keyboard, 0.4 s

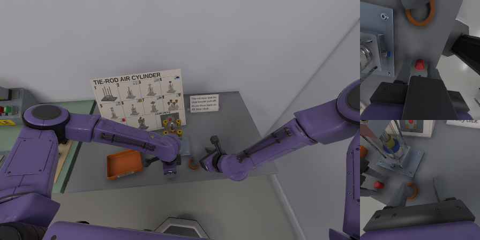R 97 629 300, -39 73 56, 82 0 57, 65. L -42 665 247, 0 100 0, 10 0 -100, 44. Base. Head 6 51. Camera 684, 0 78 62, 100 0 0

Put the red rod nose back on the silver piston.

L> f2
